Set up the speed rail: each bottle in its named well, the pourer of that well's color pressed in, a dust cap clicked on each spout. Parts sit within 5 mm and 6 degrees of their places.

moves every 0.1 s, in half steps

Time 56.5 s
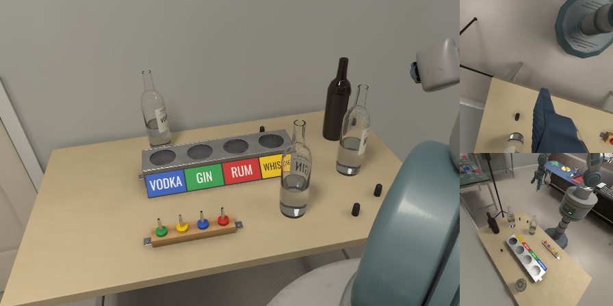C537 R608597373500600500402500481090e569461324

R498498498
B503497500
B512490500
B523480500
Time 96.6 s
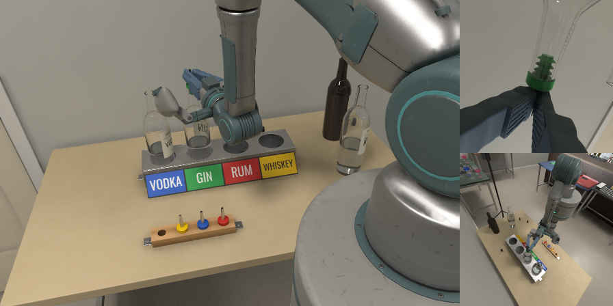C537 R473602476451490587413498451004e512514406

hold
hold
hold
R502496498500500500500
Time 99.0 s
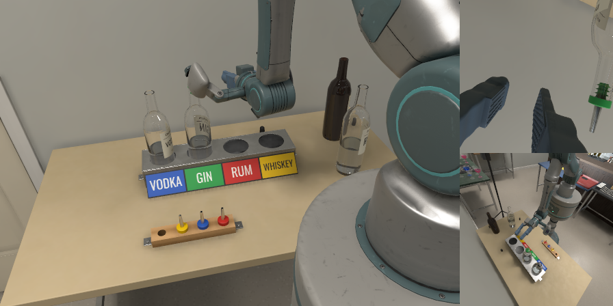C537 R500607479466526590406497465033e527498405

R552552541467512489500
R546554541467510489500
R542558540467510489500
R540560540467510491500
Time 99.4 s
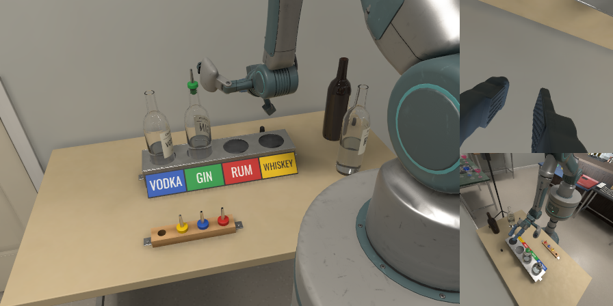C537 R509618488474546585404497473033e533497407

R536564540467508491500
R532568539467506491500
R528572541467506491500
R524574541467506493500
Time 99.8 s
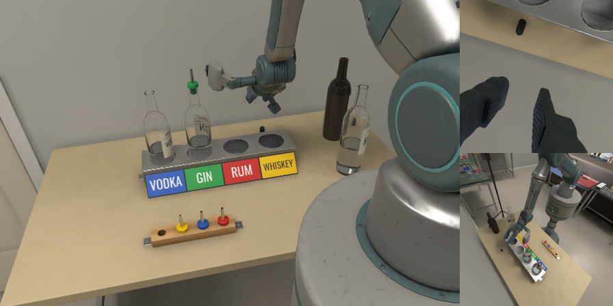C537 R516636498483569570402497479033e537504412

R520576540467506493500
R520578540467506493500
R520578540467506493500
R518576538467506493500
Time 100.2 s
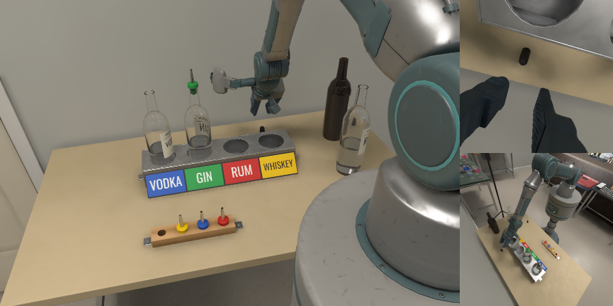C537 R520651507489583554401497484033e538519418

R515566534470504495500
R516550526476504496500
R509528515486502497500
hold
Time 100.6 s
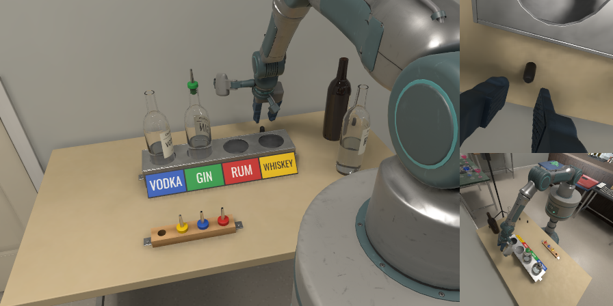C537 R523663513493592538401498487033e540535422

hold
hold
hold
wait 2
R498498498
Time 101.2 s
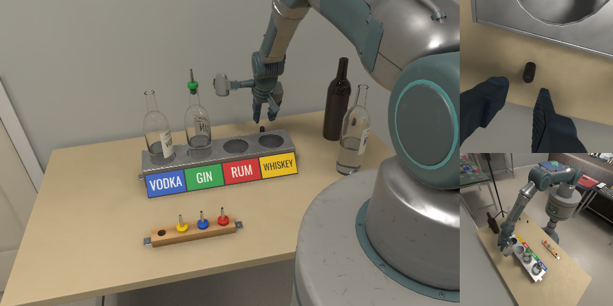C537 R522663513493592538401498487033e539535422

hold
hold
hold
R504516504
R505536513
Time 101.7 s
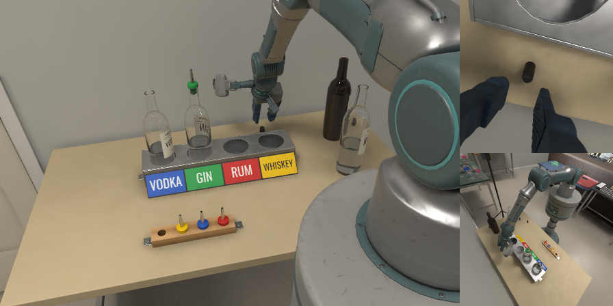C537 R522664514493592538401498487033e539537422

R505552511
R501550506
R502542500502502500500
R500532498502502500491
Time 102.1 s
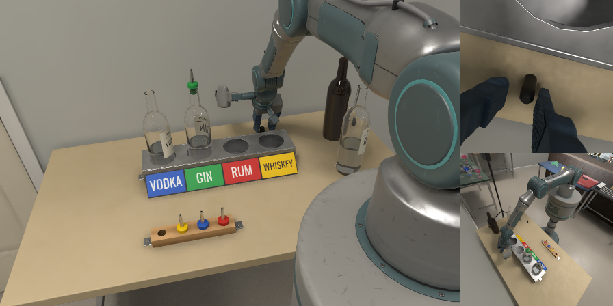C537 R523675516493592538401498487033e540549423

R502516498
R504504498
hold
R502496498
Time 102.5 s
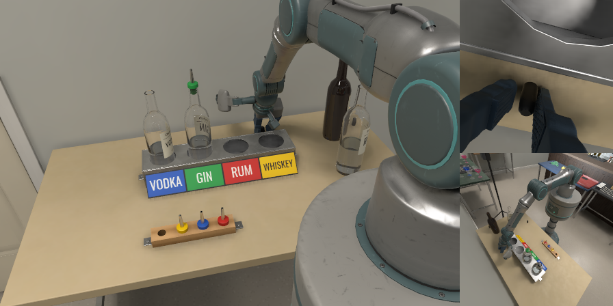C537 R524678516493592539401498488024e540552423

hold
R502496498500500500487
hold
hold
hold
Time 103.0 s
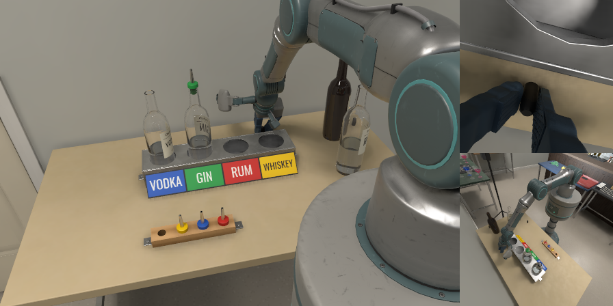C537 R524678516493592538401498488017e540552423

hold
R500496498500500500493
hold
hold
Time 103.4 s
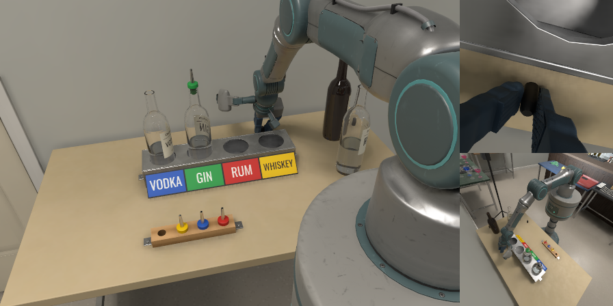C537 R524678516493592538401498488017e540552423

R498476496
R499452494500500500504
R493428485500498500500
R487418473500496500500
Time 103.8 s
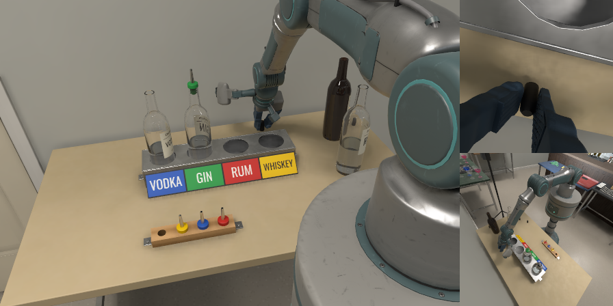C537 R523669515493592539401498487017e540542423

R479404466500496500500
R478398460498496500500
R478394460498496500500
R478394460498496500500
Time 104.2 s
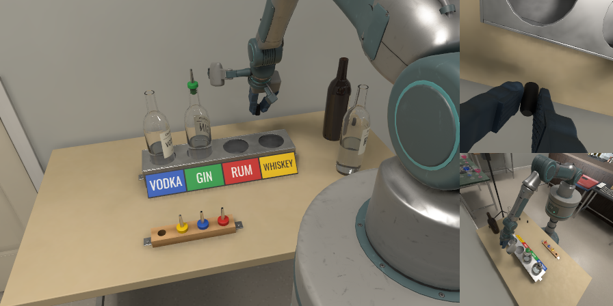C537 R519648507492592539401498484017e538519418

R478394460498494500500
R478396460498494500500
R476396459498494500500
R474396459498494500500
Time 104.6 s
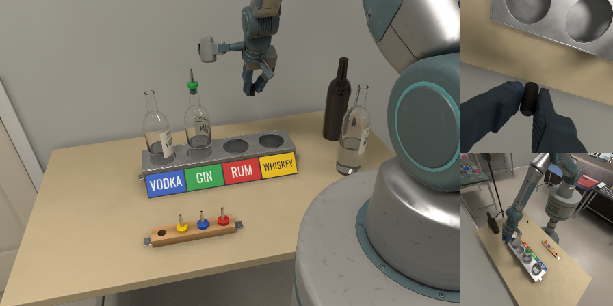C537 R514627499490592538402498480017e536499409

R468398457498494500500
R460402456500492500500
R448408455500490500500
R436416453498488500500
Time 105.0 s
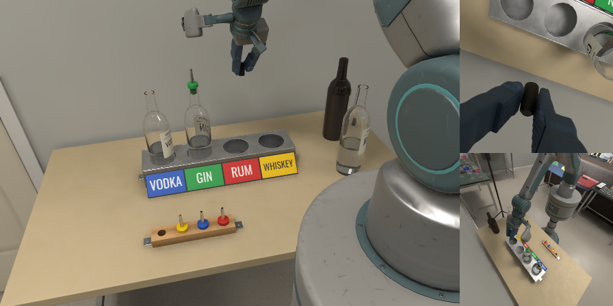C537 R505606490488592538403498474017e534483397

R424430454498486500500
R416442453498484500500
R408454457500482500500
R404466458500482502500
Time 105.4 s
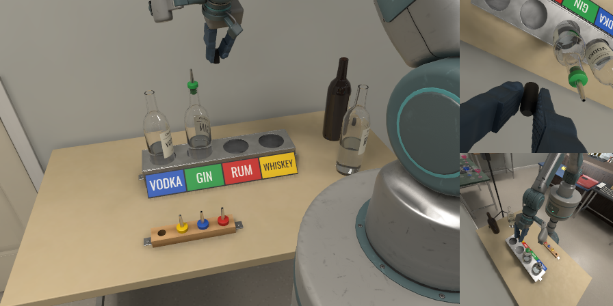C537 R487593480484592536407498463017e529476388

R413480465500484502500
R430490473500488502500
R463496484500492500500
R491496493
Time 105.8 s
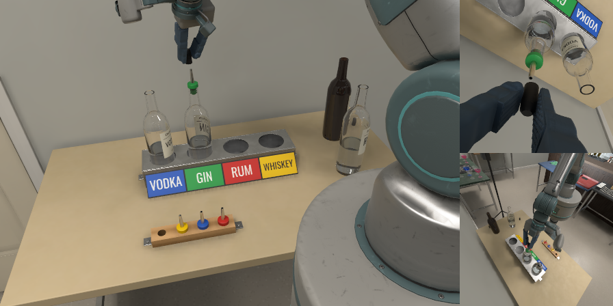C537 R472591475481592534411499455017e523476385

R502496498500500502500
hold
hold
hold
hold
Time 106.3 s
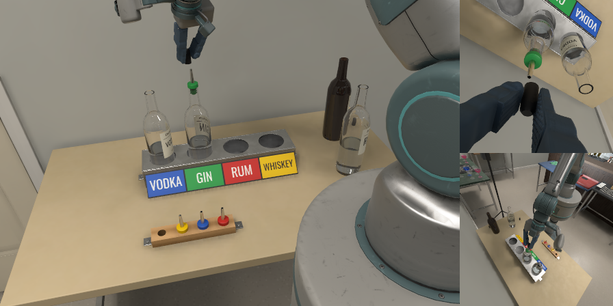C537 R471591475480592534411498455017e523476385

R504496498
R506496499
hold
hold
hold
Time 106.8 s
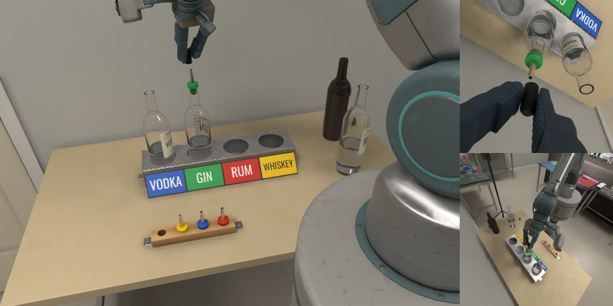C537 R472591475480592534411498455017e523476385

R506510501
R508524503500502500500
R508528501
R506524499
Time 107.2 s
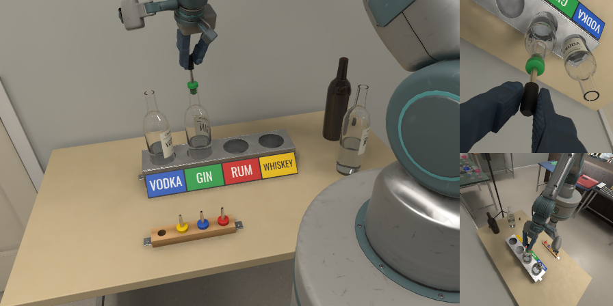C537 R473595476481592534410498456017e522478387

R504524498
R502526498
R502526498
R502526496
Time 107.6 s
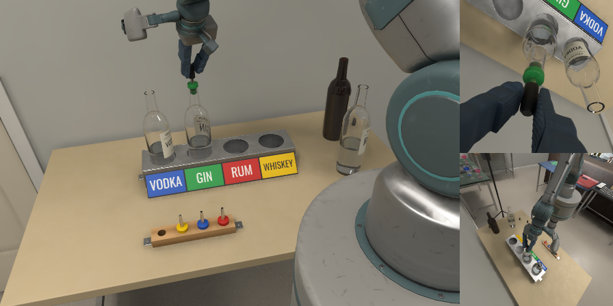C537 R473602475481592534410498456017e521481389

R504524496
R505524494
R505524494
R505522494
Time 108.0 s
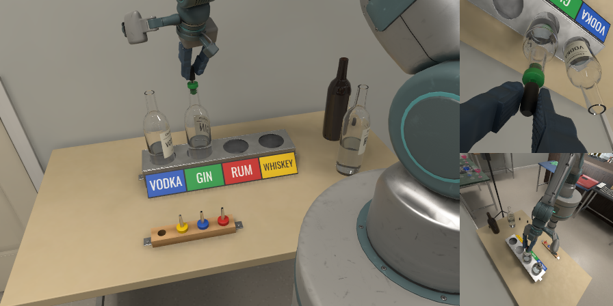C537 R473603476481591536410498456017e521482390

R501508492
R497496492
R497492492
hold
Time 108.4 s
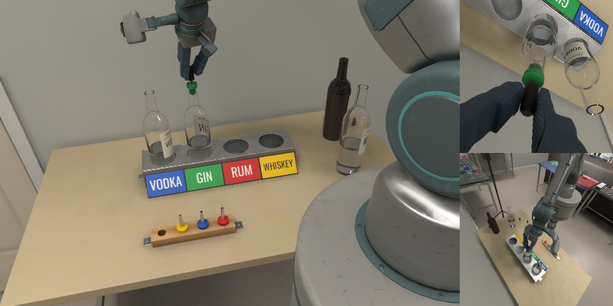C537 R472603475481592535410498456017e520481389

hold
hold
hold
R502496498
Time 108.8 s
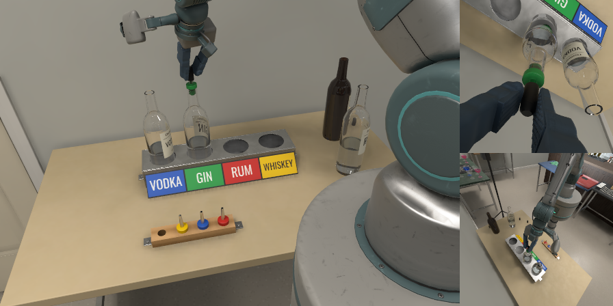C537 R472603475481592534410498456017e521481389

hold
hold
hold
hold
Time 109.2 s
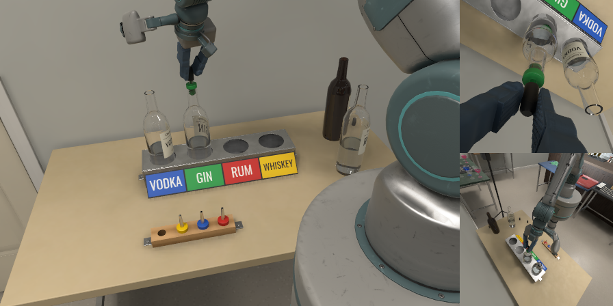C537 R472603475481592534410498456017e520481389

hold
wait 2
R502498498500500500510
R502498498500500500508
hold
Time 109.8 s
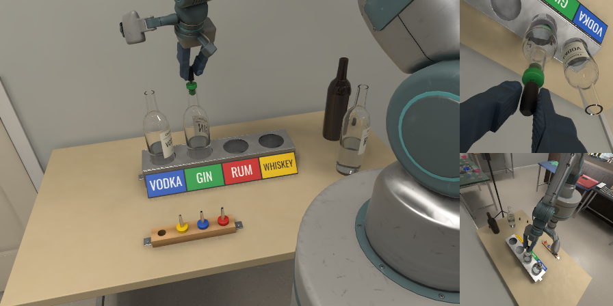C537 R472603475481592535410498456026e520481389

hold
R504496498500500500509
R502492496
R500488496
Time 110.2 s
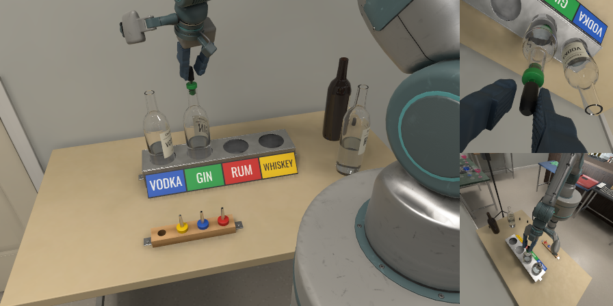C537 R472602475481592534410498456026e520481389

R506482480
R518476460500500502516
R542472446
R568472446500504500500
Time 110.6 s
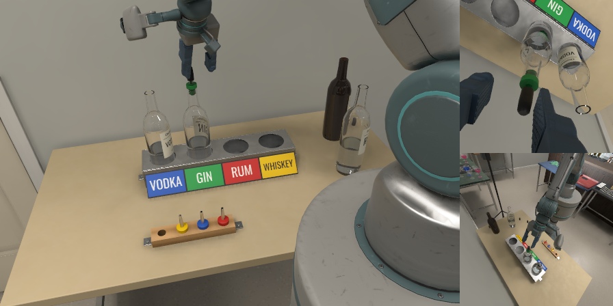C537 R476598468481592535410498456050e524475384

R588482465500510500500
R600494486500514500500
R607500499500518500500
R608500501500518500500
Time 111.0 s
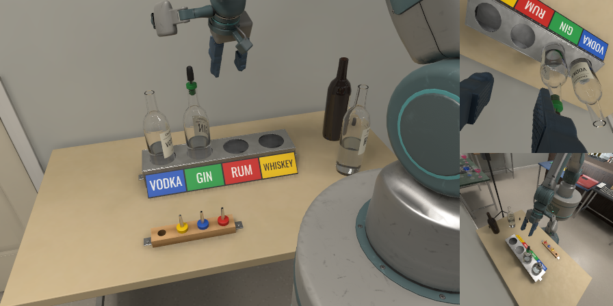C537 R496596464483591537406497465050e533468380

R609500499502518500500
R609502499502520500500
R609502499500520498500
R608504501500520498500
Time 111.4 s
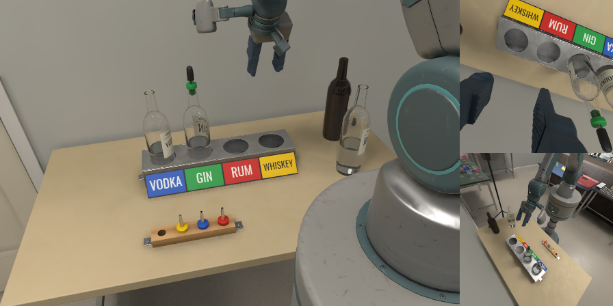C537 R518597464488591540402497478050e543465379

R608504501502522500500
R608504501502522500500
R609502499502520498500
R610504501502520498500
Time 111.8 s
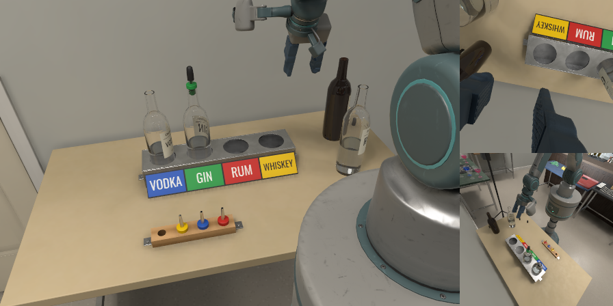C537 R538598464494591542400497492050e552464380

R610504501502522498500
R611504499500522500500
R611502499500522500500
R610502501502522498500
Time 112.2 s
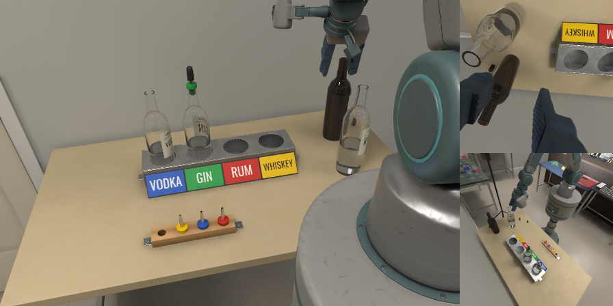C537 R561600464500590543400497507050e561464381

R597504500502518498500
R579502498502514498500
R550500499502510498500
R522498498
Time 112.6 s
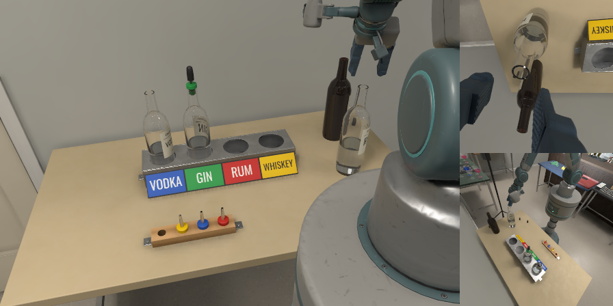C537 R580601464506590544402497520050e568465381

hold
R502496496500500500500
hold
hold
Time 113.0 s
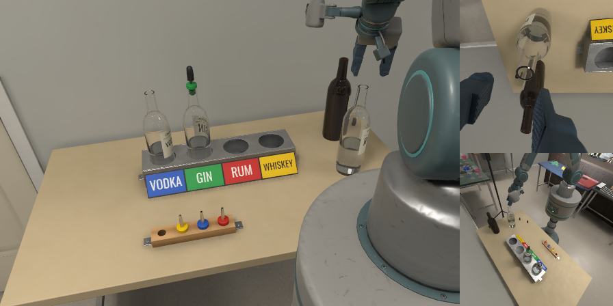C537 R581601464507590544402497521050e568465381

hold
hold
R498498498
R496498498
hold
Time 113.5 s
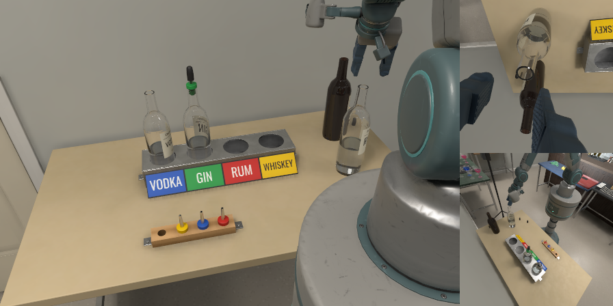C537 R581601464507590544402497521050e568465382

R496496498
hold
hold
R504518502
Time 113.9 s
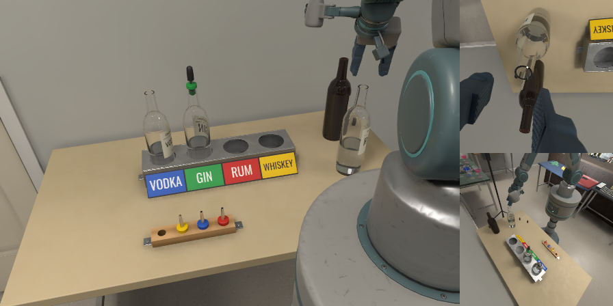C537 R581601464507590544402497521050e568465381

R508538505
R507552507500502500500
R506556505
R504556500
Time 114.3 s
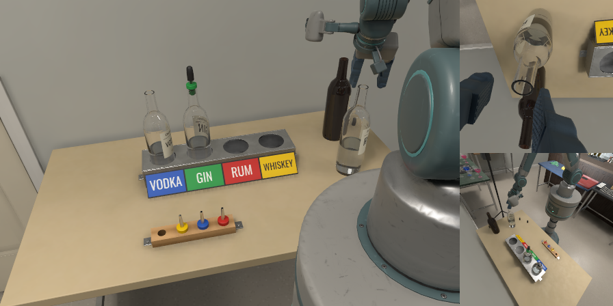C537 R582610466507590543402497521050e570472390

R502550498
R500542496
R498534496500500500486
R500518496
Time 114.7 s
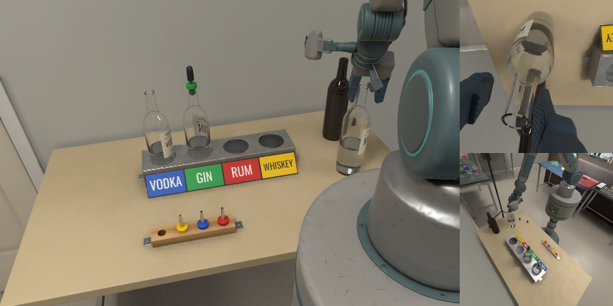C537 R583622466507590543402497522050e571478396

R502504496
R504496496
hold
hold
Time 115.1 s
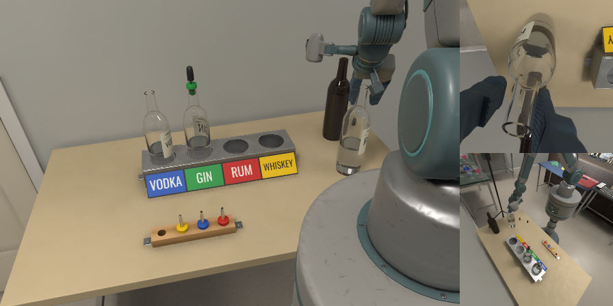C537 R583622466507590543402497521036e571479397

R498498498500500500464
hold
hold
hold
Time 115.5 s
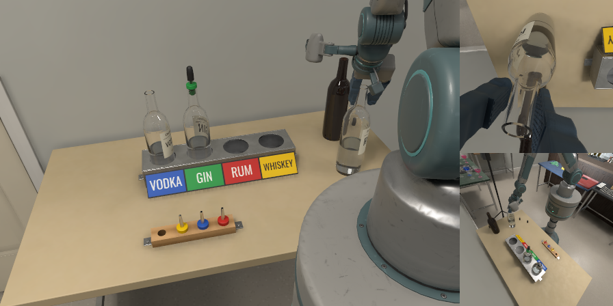C537 R583623466507590543402497521030e571479397

hold
hold
hold
hold
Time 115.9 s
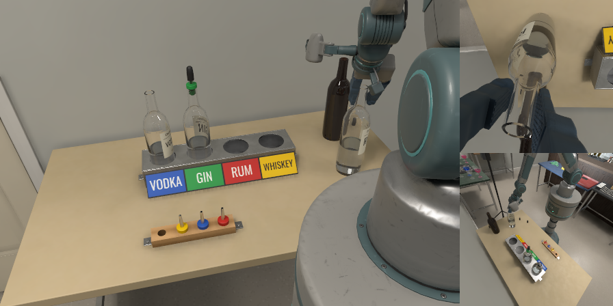C537 R583623466507590543402498521028e571479397

R498476498
R494452499
R476432504502496498500
R451424503502490498500
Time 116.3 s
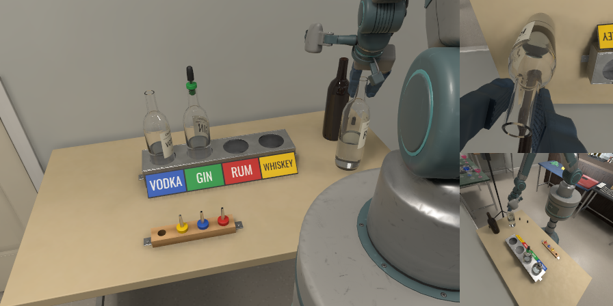C537 R581615466506590542402497520028e569474392

R425428507502484500500
R410438513502482498500
R400450516504480498500
R396460516502478498500
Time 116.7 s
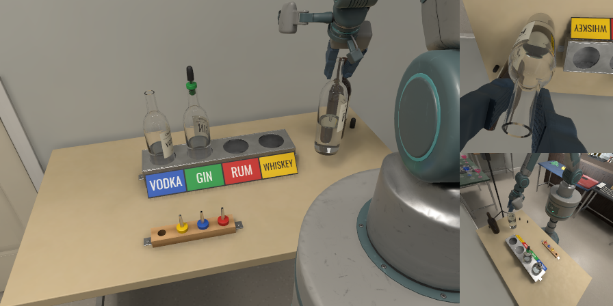C537 R563603469501590543400497508028e560467385

R390468513502478500500
R388476515502478500500
R386486515502478500500
R386492517502478498500
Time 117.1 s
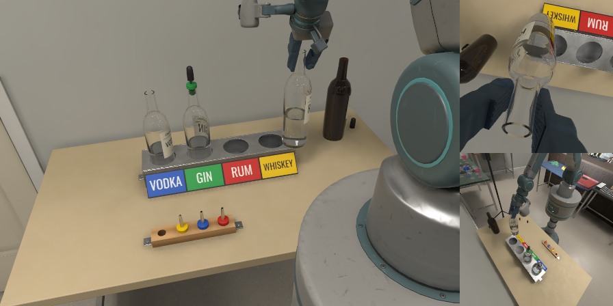C537 R539599473494590543400497492028e551467384

R386498515502480500500
R386502515502480500500
R388506515500480500500
R390504515502480500500
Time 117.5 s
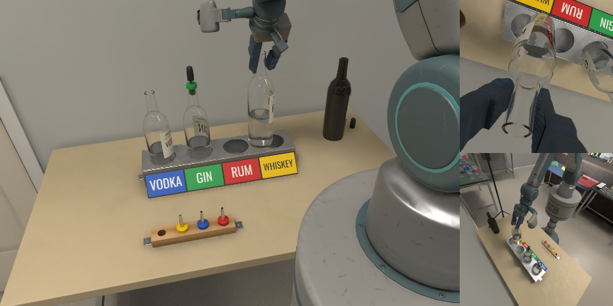C537 R514601476488590541403497478028e540472388

R406502513502484500500
R429500509502488500500
R461496504
R488494499502498500500
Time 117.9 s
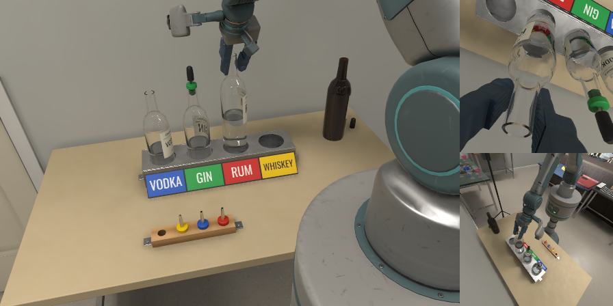C537 R498602479484590541405497469028e533476390

R504494496
hold
hold
hold
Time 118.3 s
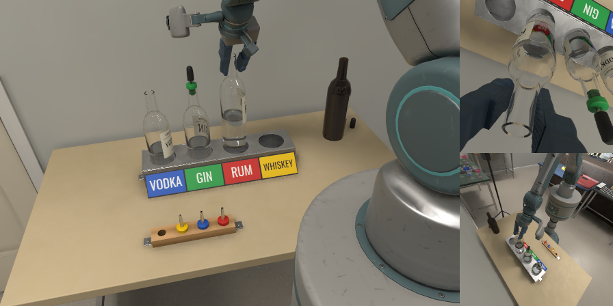C537 R498602479484590541405497469028e533476390

R504492498
hold
R504492498
hold
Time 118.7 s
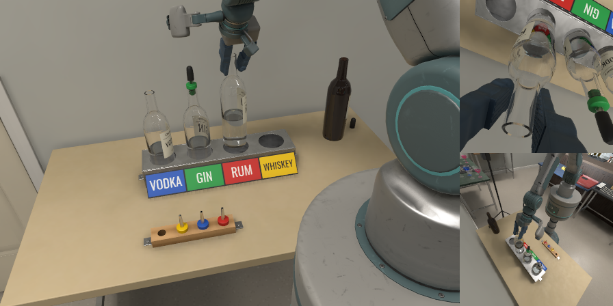C537 R498602479484590541405497469028e533476390

hold
R502508498
R502522498
R502530496
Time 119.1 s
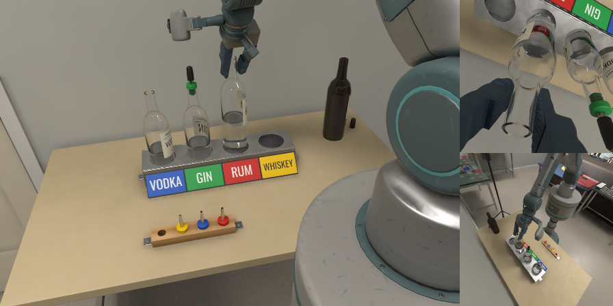C537 R498605479484590541405497469028e532478391

R502530496
R502538496
R502546498
R504544496
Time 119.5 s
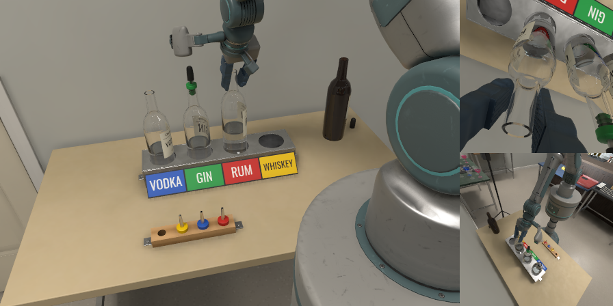C537 R498615479484590541405497469028e530483396

R504532496
R502520496
R502512496
R502502498
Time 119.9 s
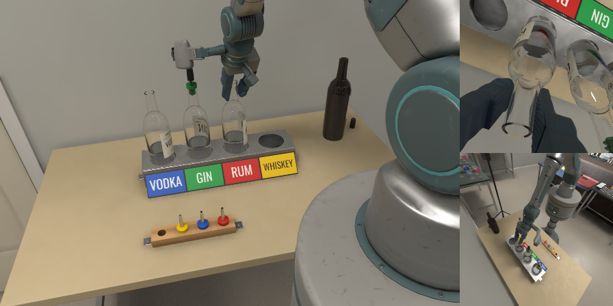C537 R498621479484590541405497469028e529487399

hold
hold
R502494498
hold
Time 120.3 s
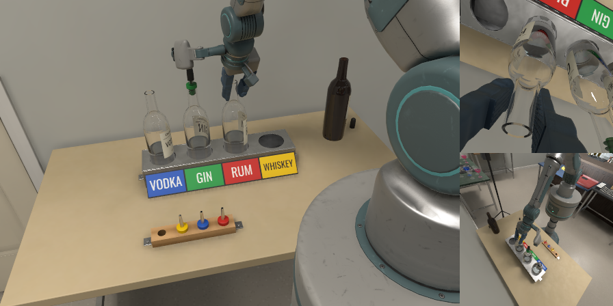C537 R499621479484590541405498469028e529487399

hold
hold
hold
hold
